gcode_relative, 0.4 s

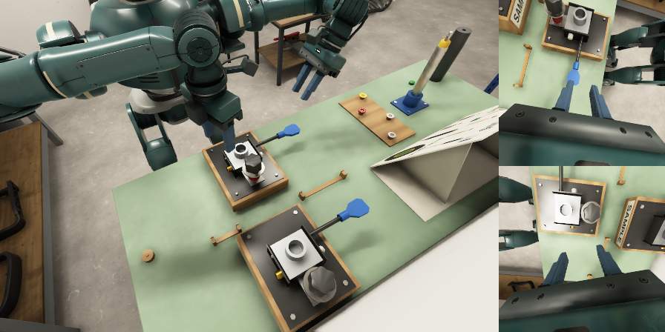R 425 10 222, 0 1 -100, 95 31 0, 54. L 339 285 176, -1 -50 -86, -100 1 0, 31. Base. Camera 782 -88 606, -55 25 -80, 47 88 -5

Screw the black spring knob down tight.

T1 G91 G1 X-0.8 Y-3.5 Z3.1
T2 G91 G1 X-0.3 Y3.4 Z3.1 A0.4 B0.1 C0.1 S30.9
